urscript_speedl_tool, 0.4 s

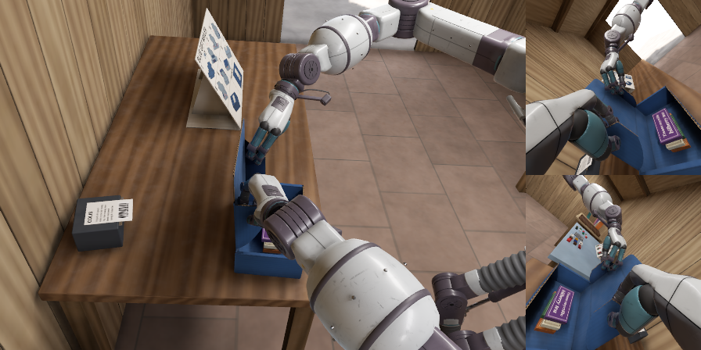R 38 693 835, -34 91 -23, -32 -34 -88, 2, tips 20 47 151, 26 70 154, 6 68 152. L 21 694 635, -31 91 29, 18 35 -92, 2, tips 23 -48 151, 35 -69 154, 6 -71 153. Base. Camera 1673, 5 67 74, 100 -7 0

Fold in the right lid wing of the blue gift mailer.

speedl(in_tool([0.001, -0.007, -0.007, 0.00, -0.02, -0.16]), a=5) # right
rq_move(241) # right
set_thumb([0.001, -0.014, 0.001]) # right
set_index([-0.001, 0.011, 0.000]) # right
set_middle([0.000, 0.014, 0.002]) # right
speedl(in_tool([-0.002, 0.008, -0.006, -0.01, -0.01, 0.16]), a=5) # left
rq_move(237) # left
set_thumb([-0.003, 0.017, 0.002]) # left
set_index([0.003, -0.016, 0.001]) # left
set_middle([0.000, -0.013, 0.002]) # left
set_base([0.000, 0.000, 0.000])
